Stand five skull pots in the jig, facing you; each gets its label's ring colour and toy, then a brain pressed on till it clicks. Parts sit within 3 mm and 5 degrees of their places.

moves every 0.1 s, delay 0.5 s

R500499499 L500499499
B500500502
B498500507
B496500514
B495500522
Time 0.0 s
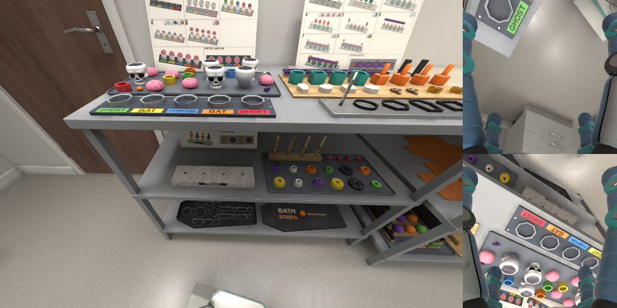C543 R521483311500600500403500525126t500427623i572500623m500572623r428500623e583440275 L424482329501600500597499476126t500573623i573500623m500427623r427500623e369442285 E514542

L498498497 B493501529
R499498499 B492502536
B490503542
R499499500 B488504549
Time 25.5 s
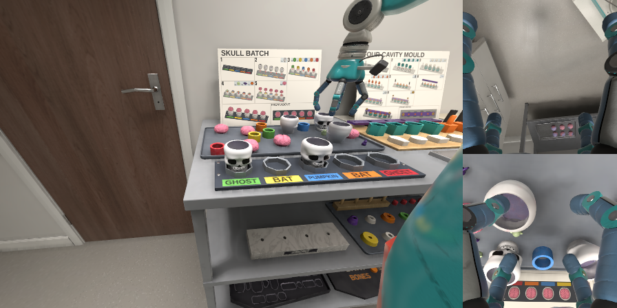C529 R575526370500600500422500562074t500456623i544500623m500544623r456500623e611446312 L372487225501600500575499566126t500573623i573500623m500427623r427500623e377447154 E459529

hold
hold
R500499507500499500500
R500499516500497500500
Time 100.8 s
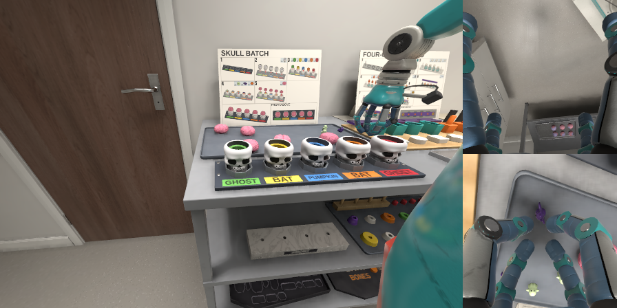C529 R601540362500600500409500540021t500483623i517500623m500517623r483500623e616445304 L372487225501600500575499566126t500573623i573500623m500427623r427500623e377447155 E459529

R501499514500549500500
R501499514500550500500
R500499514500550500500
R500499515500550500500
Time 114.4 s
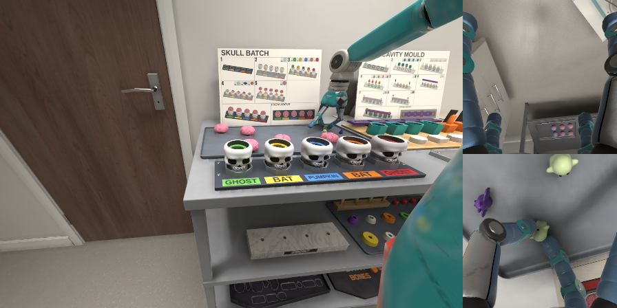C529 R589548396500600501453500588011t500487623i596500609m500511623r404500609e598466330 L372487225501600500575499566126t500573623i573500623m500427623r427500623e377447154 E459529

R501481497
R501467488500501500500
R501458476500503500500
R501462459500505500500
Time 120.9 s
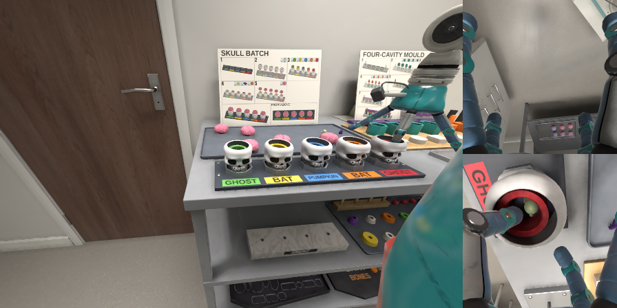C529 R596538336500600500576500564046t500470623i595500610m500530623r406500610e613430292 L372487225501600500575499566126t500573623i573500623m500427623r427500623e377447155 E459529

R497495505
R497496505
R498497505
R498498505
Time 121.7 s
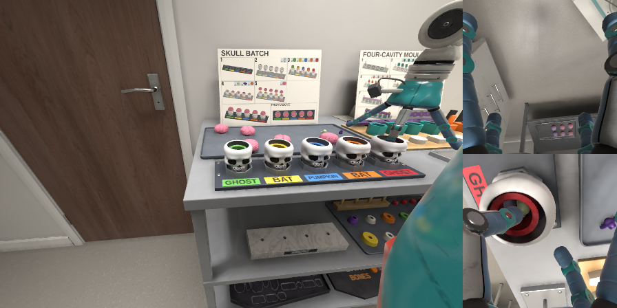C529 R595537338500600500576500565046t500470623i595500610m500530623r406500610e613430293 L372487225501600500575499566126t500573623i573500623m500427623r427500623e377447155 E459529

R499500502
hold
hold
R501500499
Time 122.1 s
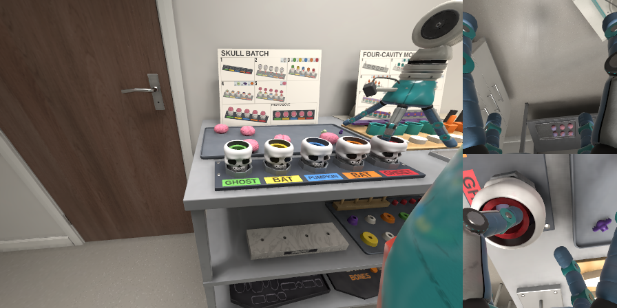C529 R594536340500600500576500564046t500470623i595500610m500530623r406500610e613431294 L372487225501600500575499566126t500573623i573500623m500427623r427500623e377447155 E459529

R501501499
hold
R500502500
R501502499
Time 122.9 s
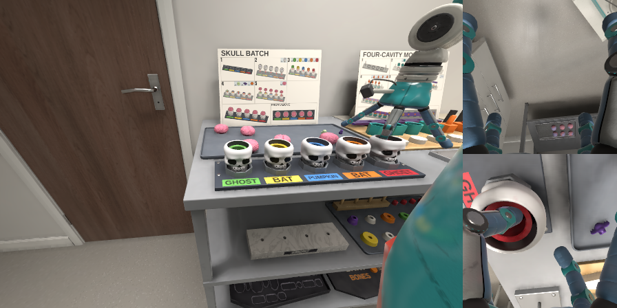C529 R594537341500600500576500565047t500470623i595500610m500530623r406500610e613432295 L372487225501600500575499566126t500573623i573500623m500427623r427500623e377447155 E459529

hold
R500497500
R500495500
R500495500
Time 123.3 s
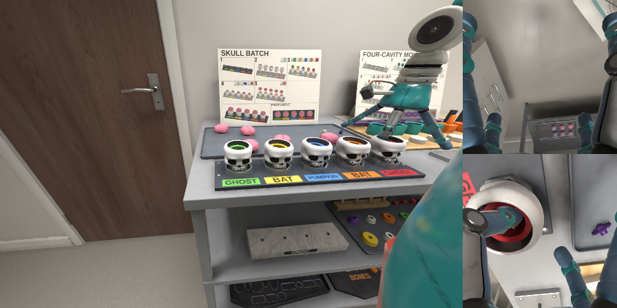C529 R594538341500600500576500565047t500470623i595500610m500530623r406500610e613432295 L372487225501600500575499566126t500573623i573500623m500427623r427500623e377447155 E459529

hold
R500498500
hold
R502498498
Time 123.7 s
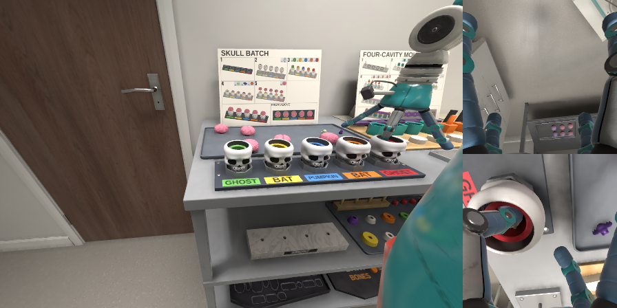C529 R594538341500600500576500564047t500470623i595500610m500530623r406500610e613432295 L372487225501600500575499566126t500573623i573500623m500427623r427500623e377447155 E459529

R503498495
R503498494
R503499494
R503499495
R503499495
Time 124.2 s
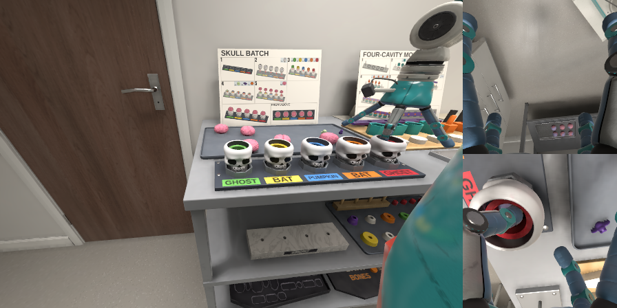C529 R594537341500600500576500564047t500470623i595500610m500530623r406500610e613431294 L372487225501600500575499566126t500573623i573500623m500427623r427500623e377447155 E459529

R502500496
R502500496
R502500497
R501500498
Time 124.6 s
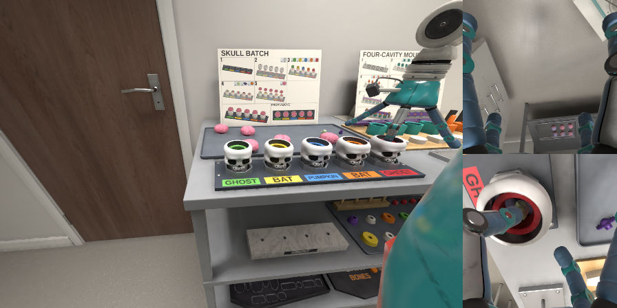C529 R595537339500600500576500565047t500470623i595500610m500530623r406500610e613430293 L372487225501600500575499566126t500573623i573500623m500427623r427500623e377447155 E459529

hold
hold
R501498500
R500495500
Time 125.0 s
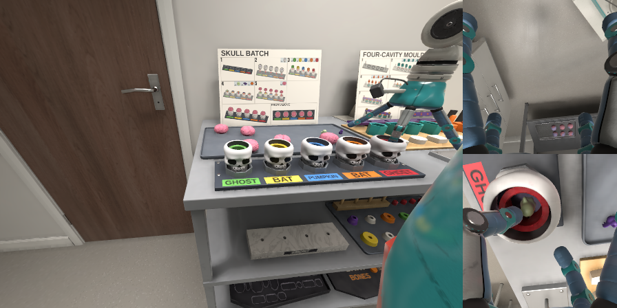C529 R596537337500600500576500565047t500470623i595500610m500530623r406500610e613429292 L372487225501600500575499566126t500573623i573500623m500427623r427500623e377447155 E459529

R500490501
R499486501
R497482498
R494480495
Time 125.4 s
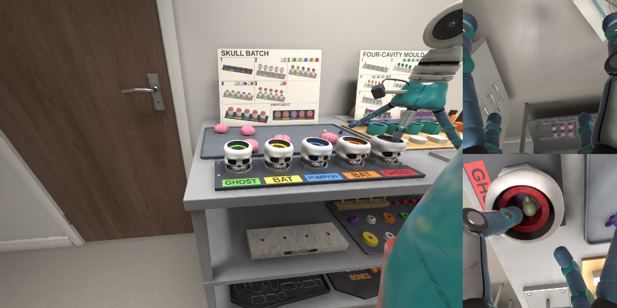C529 R596537337500600500576500565047t500470623i595500610m500530623r406500610e613429292 L372487225501600500575499566126t500573623i573500623m500427623r427500623e377447155 E459529

R491484494e500495488
R487489494e500498493
R489494495e500498497
R492496496e499498499
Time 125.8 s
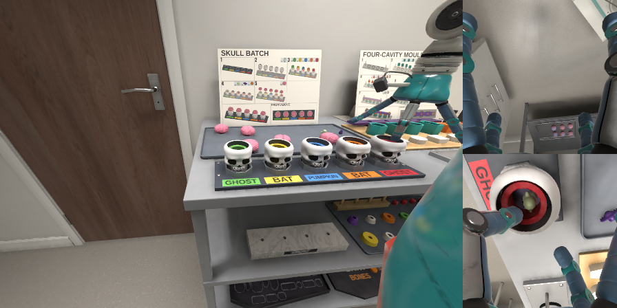C529 R596533337500600500576500564047t500470623i595500610m500530623r406500610e613428290 L372487225501600500575499566126t500573623i573500623m500427623r427500623e377447155 E459529

R496498498e499499500
hold
R500499500
hold
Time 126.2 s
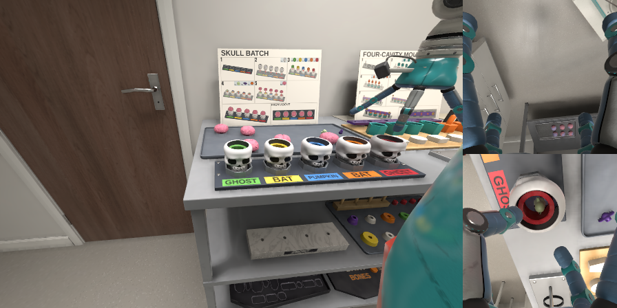C529 R591527334500600500576500564047t500470623i595500610m500530623r406500610e612426285 L372487225501600500575499566126t500573623i573500623m500427623r427500623e377447155 E459529

R501500501
R507504505
R513508510
R515512513
R514514513
R508511507
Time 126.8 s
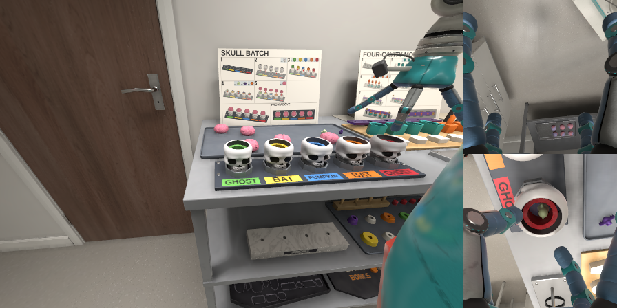C529 R590526334500600500576500564047t500470623i595500610m500530623r406500610e612425284 L372487225501600500575499566126t500573623i573500623m500427623r427500623e377447155 E459529

R503507502
R501506499501500499500
R500506499
R500505499
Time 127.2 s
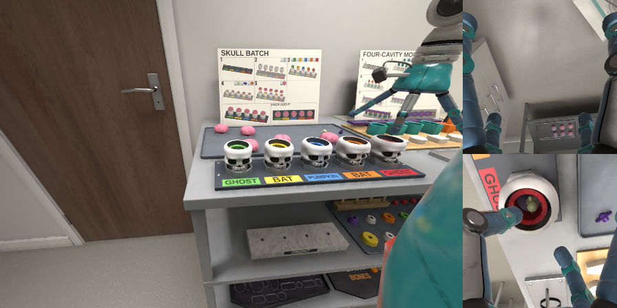C529 R594530338500600500576500564047t500470623i595500610m500530623r406500610e613427288 L372487225501600500575499566126t500573623i573500623m500427623r427500623e377447155 E459529

R500503500
R501501501
R503499503
R503499503
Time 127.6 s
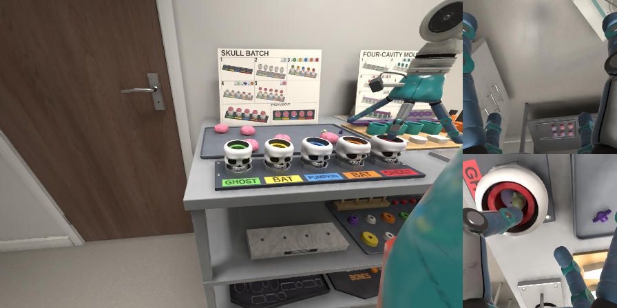C529 R596534340500600500576500565047t500470623i595500610m500530623r406500610e613430292 L372487225501600500575499566126t500573623i573500623m500427623r427500623e377447155 E459529

R502500502
R502500501
hold
hold
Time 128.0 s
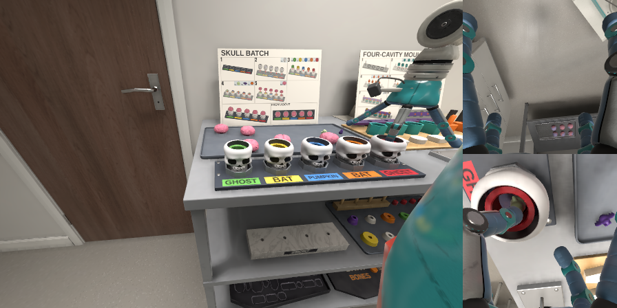C529 R596536340501600500576499565047t500470623i595500610m500530623r406500610e613430293 L372487225501600500575499566126t500573623i573500623m500427623r427500623e377447155 E459529

hold
R500500500
R500501500
R500502500
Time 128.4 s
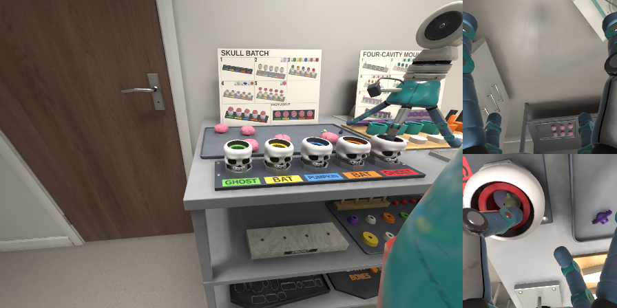C529 R597537341501600500576499565047t500470623i595500610m500530623r406500610e613431293 L372487225501600500575499566126t500573623i573500623m500427623r427500623e377447155 E459529

R500502499
hold
R500500498
hold
R499499499
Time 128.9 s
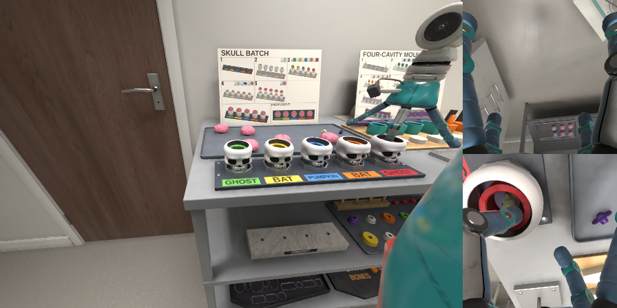C529 R597537341501600500576499565047t500470623i595500610m500530623r406500610e613431294 L372487225501600500575499566126t500573623i573500623m500427623r427500623e377447155 E459529

hold
hold
R501497500
R501495500
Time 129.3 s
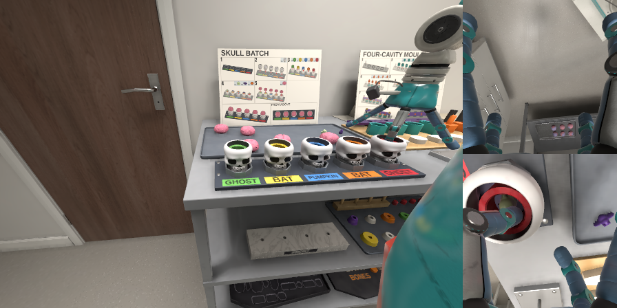C529 R597538341501600500576499565047t500470623i595500610m500530623r406500610e613431294 L372487225501600500575499566126t500573623i573500623m500427623r427500623e377447155 E459529

R501495500
hold
R500498500
hold
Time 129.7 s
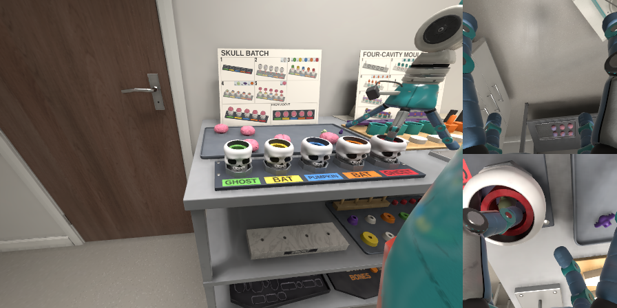C529 R597538340501600500576499565047t500470623i595500610m500530623r406500610e613431294 L372487225501600500575499566126t500573623i573500623m500427623r427500623e377447155 E459529

R498498498
R496498496
R496498496
R496498496
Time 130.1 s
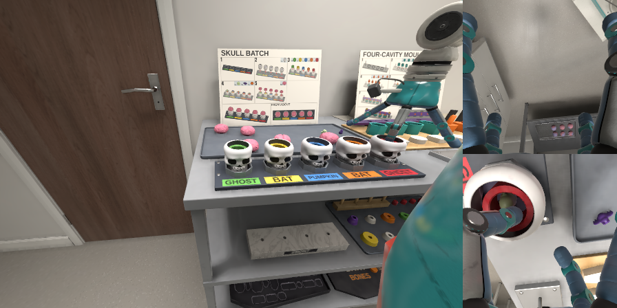C529 R597537340501600500576499565047t500470623i595500610m500530623r406500610e613431293 L372487225501600500575499566126t500573623i573500623m500427623r427500623e377447155 E459529

R497499496
R497500497
R497500497
R497500497
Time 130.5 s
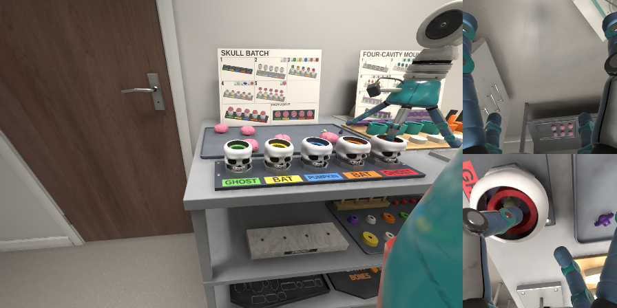C529 R596536340501600500576499565047t500470623i595500610m500530623r406500610e613430293 L372487225501600500575499566126t500573623i573500623m500427623r427500623e377447155 E459529

R498500498
R499500499
hold
R500499499
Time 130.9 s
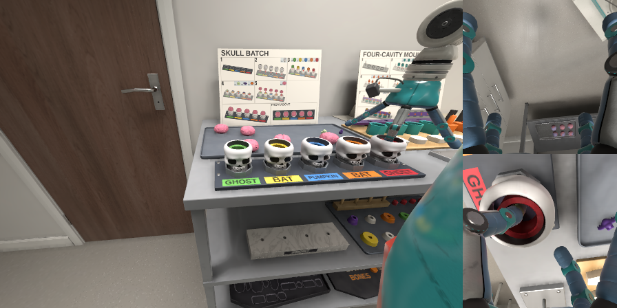C529 R594536338501600500576499565047t500470623i595500610m500530623r406500610e613430293 L372487225501600500575499566126t500573623i573500623m500427623r427500623e377447155 E459529

R500498499
R501495500
R501490501
R501486500
R498482498
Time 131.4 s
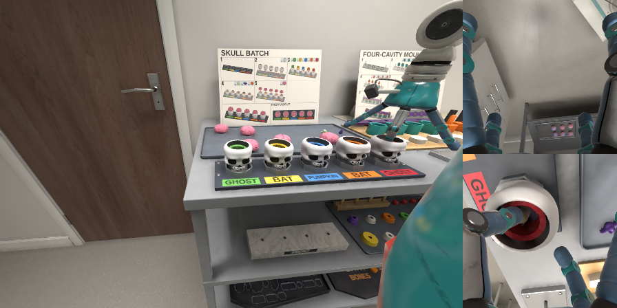C529 R593537338501600500576499565046t500470623i595500610m500530623r406500610e612430293 L372487225501600500575499566126t500573623i573500623m500427623r427500623e377447155 E459529

R495480495
R493484493
R493489493
R494494494
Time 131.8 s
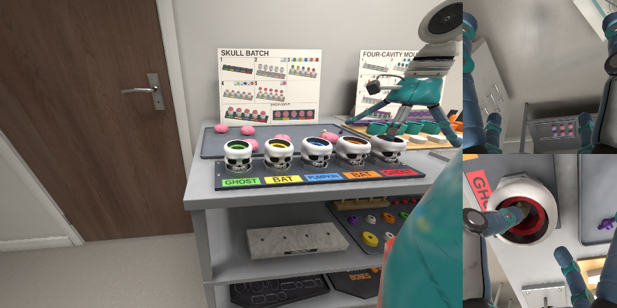C529 R594534338501600500576499565046t500470623i595500610m500530623r406500610e612429292 L372487225501600500575499566126t500573623i573500623m500427623r427500623e377447155 E459529

R495497496
hold
R500499499
hold
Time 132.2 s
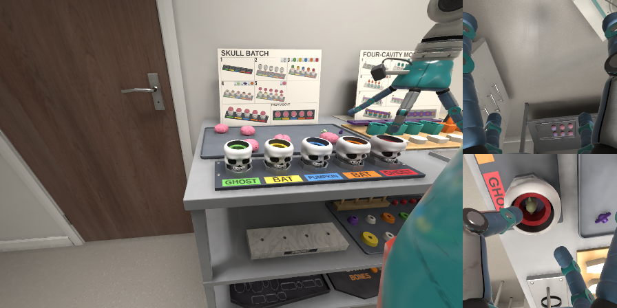C529 R591527336501600501576499565046t500470623i595500610m500530623r406500610e612426286 L372487225501600500575499566126t500573623i573500623m500427623r427500623e377447155 E459529

hold
R499499508500496500500t500504500m500496500r498500498
R497499519500490500500t500512500m500488500
R494499535500481500500t500508500m500493500
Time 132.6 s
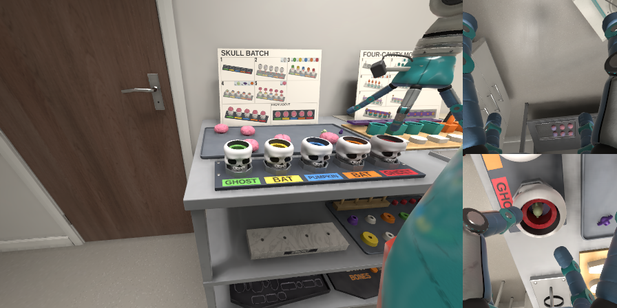C529 R589526334501600500576499565046t500470623i595500610m500530623r406500610e612425285 L372487225501600500575499566126t500573623i573500623m500427623r427500623e377447155 E459529

R492500550500474500500t500501499i501500499m500498499r499500499
R491503561500469500500t500503500i502500498m500497500r498500498
R490509564500467500500t500502500i501500499m500498500
R490520562500467500500i501500499r498500498
R491529555501470500500t500503500i502500498m500497500r497500497
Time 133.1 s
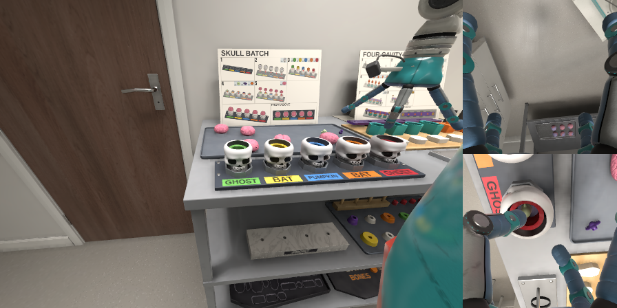C529 R589526340501600500569499572034t500477623i595500610m500524623r406500610e612427288 L372487225501600500575499566126t500573623i573500623m500427623r427500623e377447155 E459529

R493527540501478500500t500501500i502500498m500498500r498500498
R496518524501486500500i502500498r498500498
R499508511t500501500m500498500r497500497
Ri502500498r497500498
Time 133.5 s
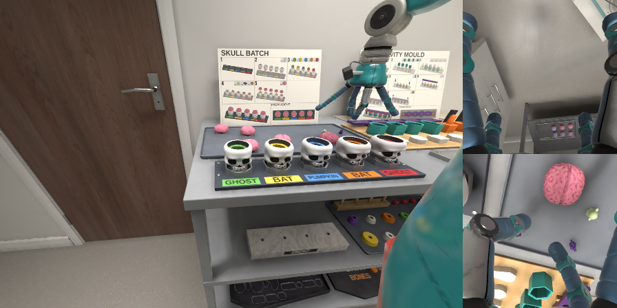C529 R584530366500600500529500596028t500480623i594500611m500521623r406500611e612440306 L372487225501600500575499566126t500573623i573500623m500427623r427500623e377447154 E459529

hold
R501499499500500500500i503500497r497500497
Rr498500498
hold
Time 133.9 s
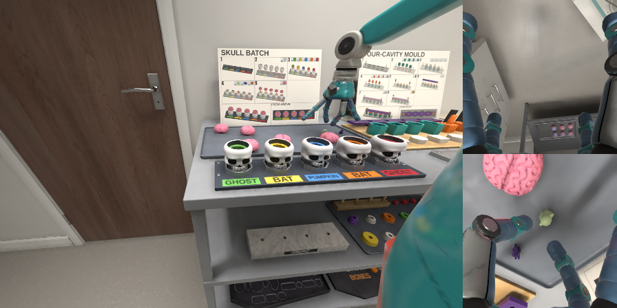C529 R582540382500600500500500600024t500482623i593500611m500519623r407500612e607455321 L372487225501600500575499566126t500573623i573500623m500427623r427500623e377447154 E459529

hold
R500502500500501500500
R500506501500502500500
R499512502500504500500
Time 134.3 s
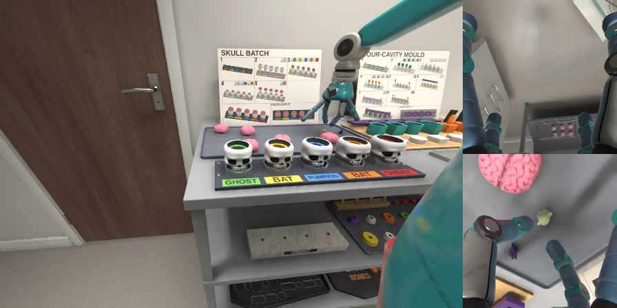C529 R582540382500600500499500600022t500483623i593500612m500518623r405500610e606456322 L372487225501600500575499566126t500573623i573500623m500427623r427500623e377447154 E459529

R499516502500506500500
R499513501500505500500
R499508501t500504500m500496500
R500503500501501500500t500505500m500495500
Rt500505500m500495500
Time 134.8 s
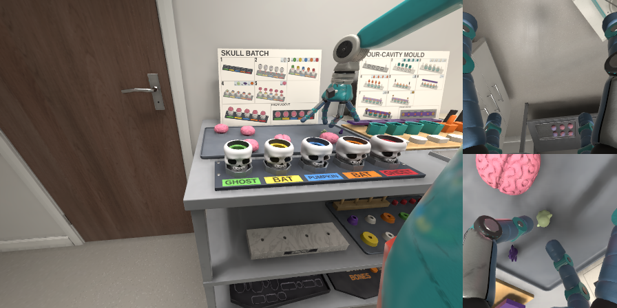C529 R582543383500600500502500600022t500483623i593500612m500518623r404500609e605458323 L372487225501600500575499566126t500573623i573500623m500427623r427500623e377447155 E459529

Rt500505500m500495500
Rt500505500m500495500
Rt500505500m500495500
Rt500501499m500498498
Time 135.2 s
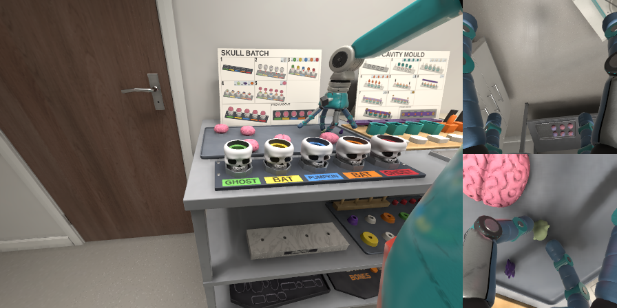C529 R581548383500600500507500600021t500483623i593500612m500517623r404500609e605460324 L372487225501600500575499566126t500573623i573500623m500427623r427500623e377447154 E459529

Ri503500497m500498498r501500501
R500498500i502500498r502500502
R500490500
R499479499500498500500
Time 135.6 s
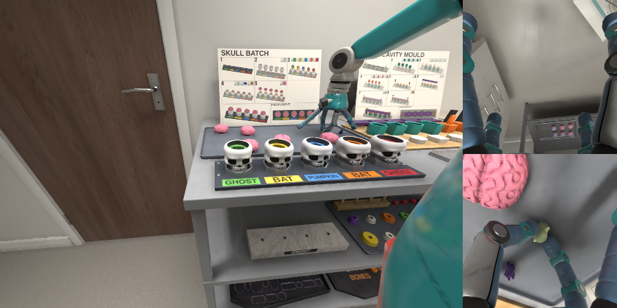C529 R581548383500600500508500600009t500489623i593500612m500512624r404500609e605460324 L372487225501600500575499566126t500573623i573500623m500427623r427500623e377447155 E459529

R492464493500490500500
R482454487500480500500
R472460479500468500500
R463473473500458500500
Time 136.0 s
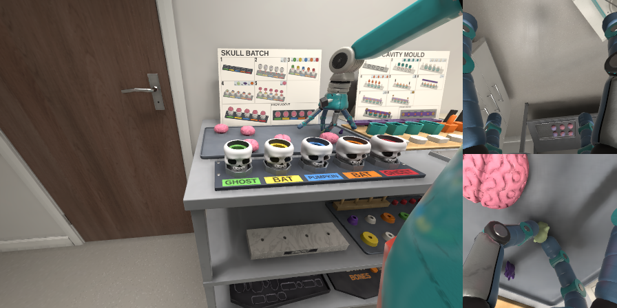C529 R581548383500600500508500600009t500489623i592500612m500511623r405500609e605460324 L372487225501600500575499566126t500573623i573500623m500427623r427500623e377447154 E459529

R459487470500453500500
R457496469500452500500
R457499469499452500500
R457499469499452500500
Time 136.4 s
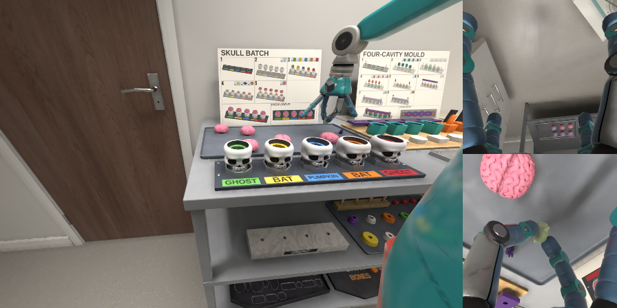C529 R577534381500600501492499600009t500489623i591500613m500511623r406500611e607453320 L372487225501600500575499566126t500573623i573500623m500427623r427500623e377447155 E459529

R457499470500452501500
R458499469500452501500e487509515
R457498469500452500500e484511518
R457498469500452500500e478515521
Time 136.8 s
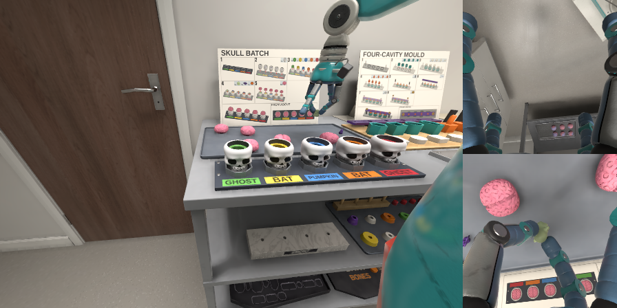C529 R557528366500600501425500566009t500489623i591500613m500511623r406500611e606451320 L372487225501600500575499566126t500573623i573500623m500427623r427500623e377447155 E459529

R458499469500452500500e474517522
R458499469500452500500e469518523
R457499469500452500500e466517523
R457499470500452501500m500499500
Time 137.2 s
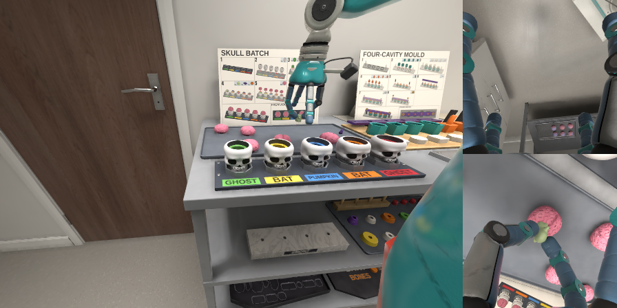C529 R541528355500600500400500508009t500489623i591500613m500511623r406500611e603454324 L372487225501600500575499566126t500573623i573500623m500427623r427500623e377447155 E459529

R459498471500455501500
R464499474500459500500
R474502480500469500500m500498499
R484504487500481500500
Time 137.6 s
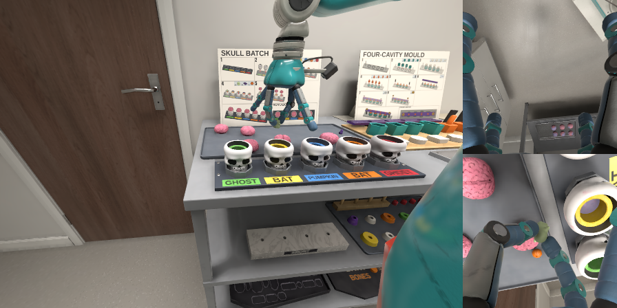C529 R522528341500600500421500439009t500489623i591500613m500511623r406500611e592461334 L372487225501600500575499566126t500573623i573500623m500427623r427500623e377447154 E459529

R493502494500492500500
R498500498
R500499499500500501500
hold
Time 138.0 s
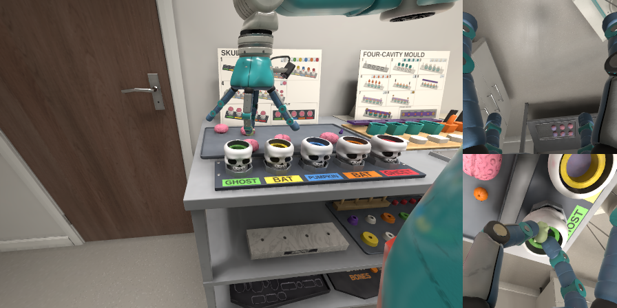C529 R504528329500600500478500403009t500489623i591500613m500512624r406500611e575468342 L372487225501600500575499566126t500573623i573500623m500427623r427500623e377447154 E459529

R501498500500500500500
hold
R500499500
R500503499500503500500
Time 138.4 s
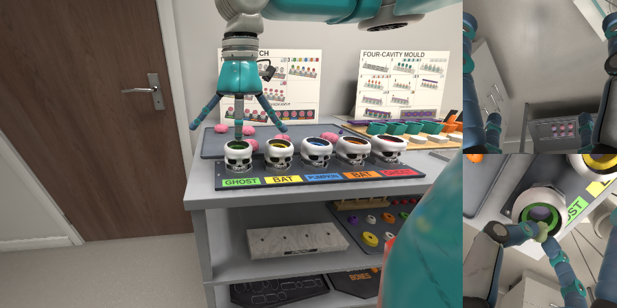C529 R499529326500600500495500400009t500489623i591500613m500512623r406500611e569471343 L372487225501600500575499566126t500573623i573500623m500427623r427500623e377447154 E459529

R501508499500505500500
R501511499500504500500
R500512499
R500509499
